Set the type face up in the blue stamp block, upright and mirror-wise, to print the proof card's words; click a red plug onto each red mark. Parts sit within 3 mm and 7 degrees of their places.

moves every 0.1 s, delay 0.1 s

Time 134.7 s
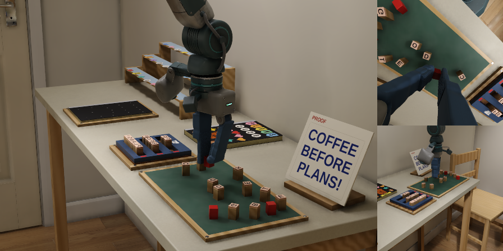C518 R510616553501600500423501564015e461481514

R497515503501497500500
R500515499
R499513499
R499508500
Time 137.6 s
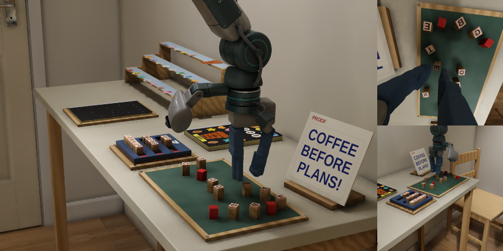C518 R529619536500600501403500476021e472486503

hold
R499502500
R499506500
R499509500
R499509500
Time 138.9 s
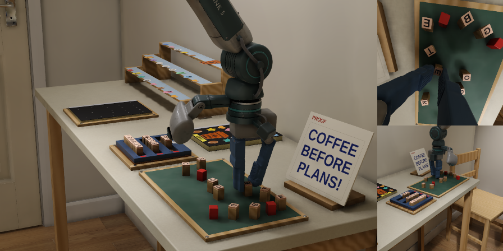C518 R530624536500600501403500476015e474490504

R499484500
R499473501
R495474505
R489483511
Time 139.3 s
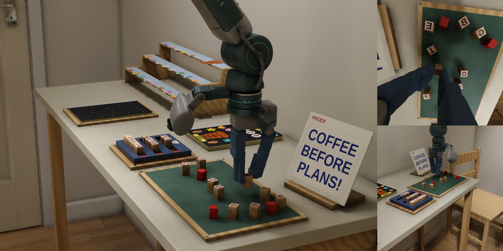C518 R530618536500600501403500476015e472486503

R482488522499499500500
R475490533500497500500
R467493541500497500500
R463496546500497500500
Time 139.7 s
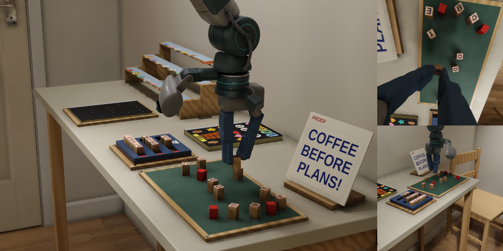C518 R521613548500600500404500473015e464481510

R462497548500496500500
R462498548501496500500
R462499547501497500500
R463499547501497500500
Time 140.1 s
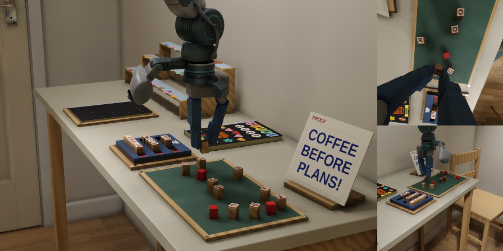C518 R504612569501600500405501468015e455481522

R463499547501496500500
R463499547500496501500
R463499547500496501500
R463499546501497500500
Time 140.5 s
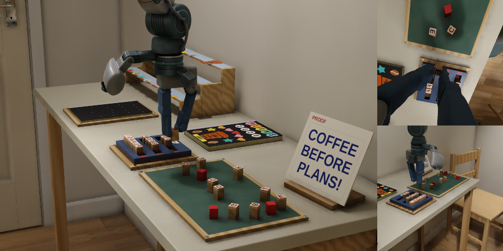C518 R490612587501600500407500464015e447484530

R466502542501497500500
R472504536501497500500
R481507524
R489506514501499500500
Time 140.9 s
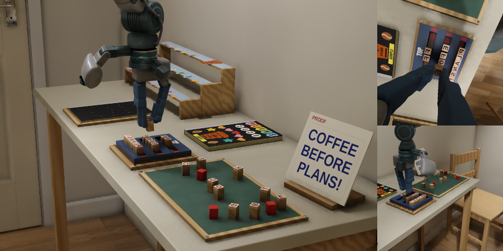C518 R475613606501600499409500459015e438491540

R495504505
R498502500
hold
hold
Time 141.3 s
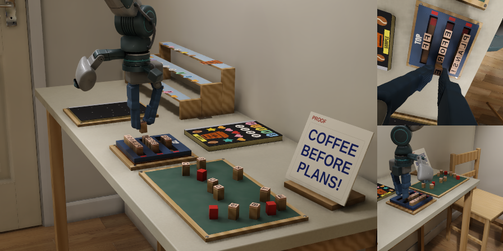C518 R472616610501600500409501459015e437494542

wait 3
R501498497
hold
R501498498
hold
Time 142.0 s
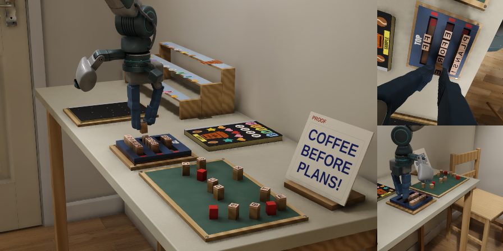C518 R472616610501600500409501459015e437494542

hold
hold
R500501499
R499503499
R499504499
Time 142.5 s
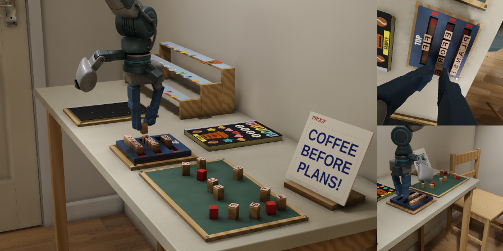C518 R472617610501600500409501459015e437494542

R500504499
R500504498
R500504498
R500504498
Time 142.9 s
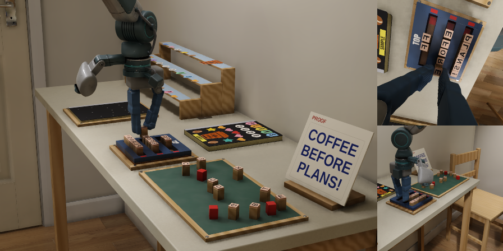C518 R472619610501600500409501459015e437496543

R500504499
R500504499
R500504499
R500504498
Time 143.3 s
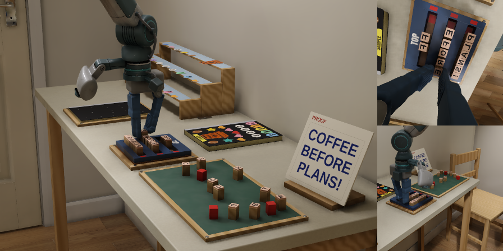C518 R472622610501600500409501459015e438498544

R500504498
hold
hold
R500498499500500500510
R500498499500500500506
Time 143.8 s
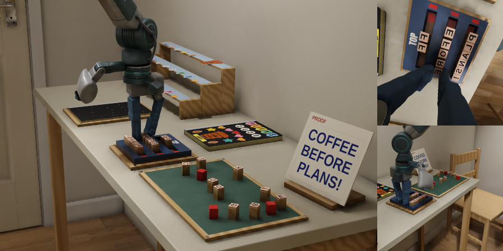C518 R472623610501600500409501459015e438498544

hold
hold
hold
R499497498
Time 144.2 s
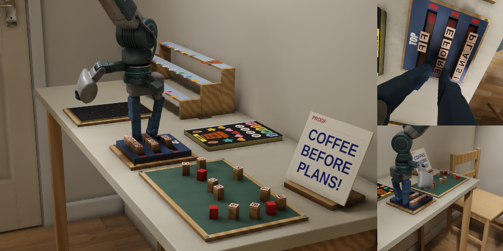C518 R472623610501600500409501459021e438499544

R498494498
R499487499
R501482497501501500500
R504483492500504500500
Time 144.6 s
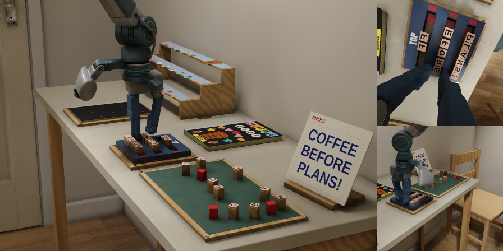C518 R472621610501600500409501459021e437497543

R508486484500510501500
R515489474500518501500
R522490463500525500500
R527492455500531500500
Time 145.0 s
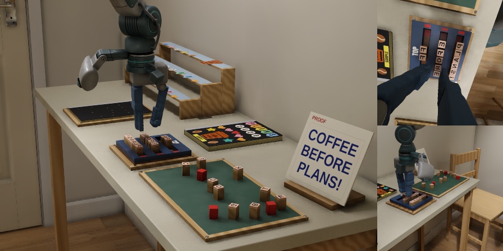C518 R477614601500600500402500478021e441487537

R530494450500534500500
R531497449500535500500
R530499449500535500500
R530499449500535500500
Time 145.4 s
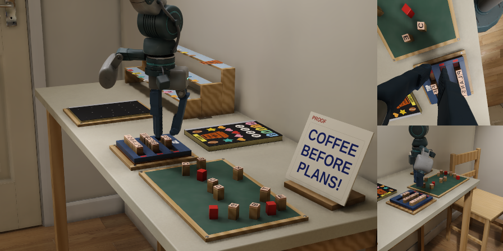C518 R489613583500600501403500523021e447482528

R530498449499535500500
R530498450499535500500
R530499450499535500500
R530499450500535500500
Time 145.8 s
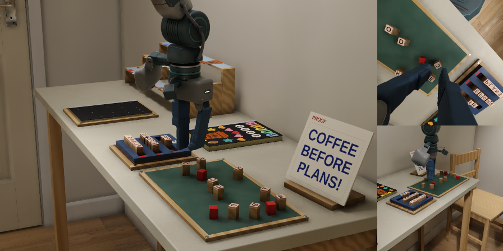C518 R504613558500600501433499575021e459477514

R530499450500535499500
R530499449499535499500
R530500450499535500500
R530502450499535500500
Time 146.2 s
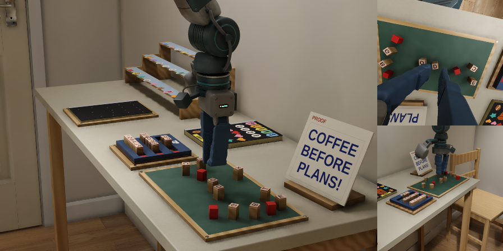C518 R516613539500600501475499597021e465476505

R528505452499534500500
R525507457500530499500
R521508465500525499500
R514507476499517499500
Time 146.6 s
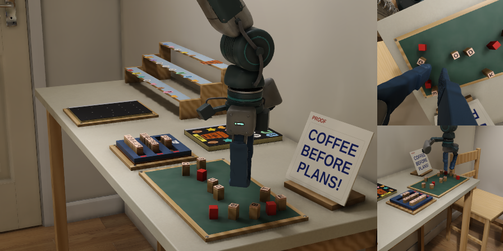C518 R530616518500600501526499597021e473479493

R507506486499510499500
R502503494
R499501499
R499500500
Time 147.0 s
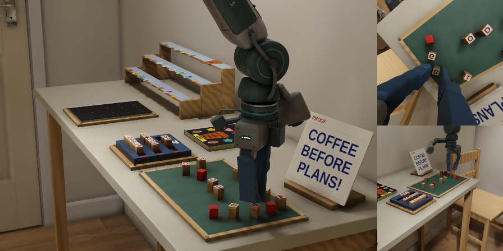C518 R534619511500600501543499590021e476482489

hold
R499499500500500500500
hold
hold
R499502500
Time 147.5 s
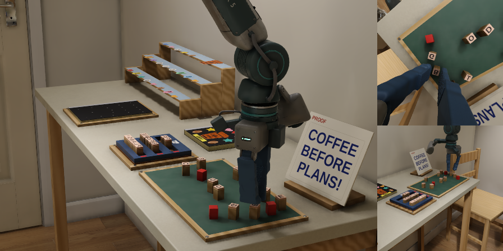C518 R534619511500600501543499590021e476482489

R499507500
R498510500
R498509500
R498506499
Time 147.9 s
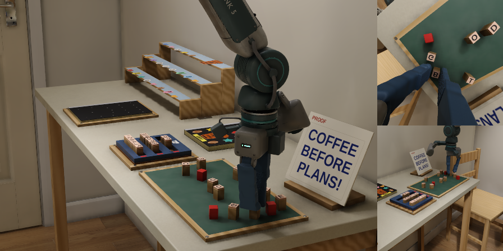C518 R534623511500600501543499590021e477485489

R498504498500500500491
hold
hold
hold
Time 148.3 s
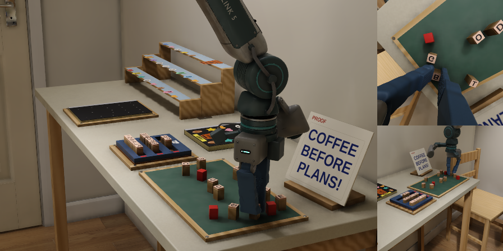C518 R534625511500600501543499590015e478486489

hold
R498498500500500500496
R499493500
R499481500
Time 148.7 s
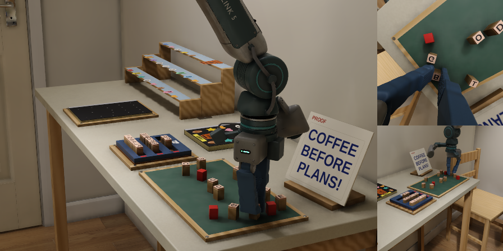C518 R534624511500600501543499590015e478485489

R495473501
R486476507
R474485515
R462493523
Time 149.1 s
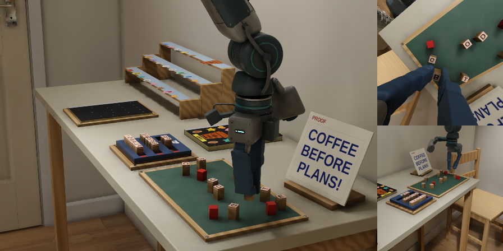C518 R530615513500600501543499590015e474479489

R456498526
R462502522
R473506514
R487512506
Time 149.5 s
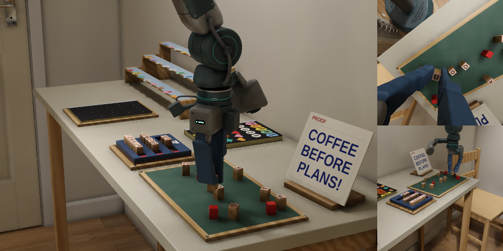C518 R514616522501600500543499590015e467473496

R496516502
R499515500
R499512499
R499508499
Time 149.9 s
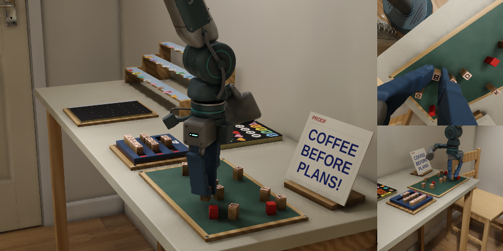C518 R512623523500600501543500590015e469478499

R499504500
R499501500
hold
hold
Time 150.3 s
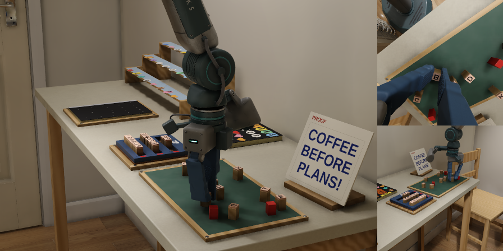C518 R512625523500600501543499590015e469479499

hold
hold
hold
R498499502
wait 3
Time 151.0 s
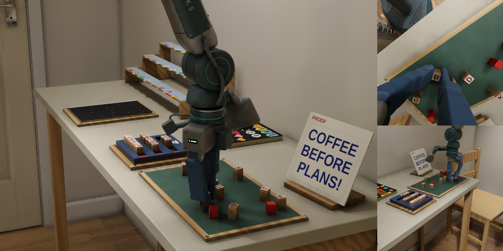C518 R512625524500600501543499590015e469479500

R499498499500500500510
R499498499500500500506
hold
hold
hold
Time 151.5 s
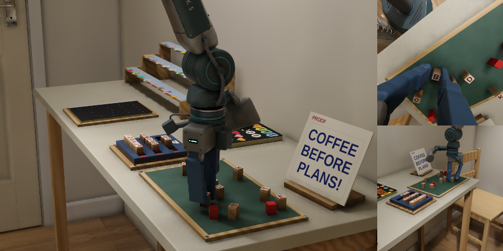C518 R512625523500600501543499590021e469479499

R499498501
R499494501
R499484501
R499478500500498499500
R498483499500493499500
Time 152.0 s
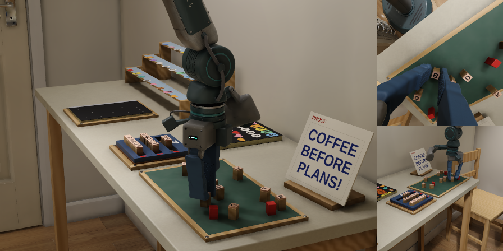C518 R512620524500600501542499591021e467475499

R497492499500486500500
R497497498499475501500
R497498497500464500500
R496498496500455500500
